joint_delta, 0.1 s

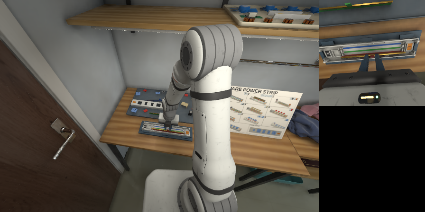R joints -18 25 133 0 22 25, 419 115 59, -1 0 -100, -13 -99 0, 19. Torso joints 456. Base. Camera 3 153 726, 67 2 -74, 4 -100 0

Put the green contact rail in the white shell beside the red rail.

R504484460498554497500
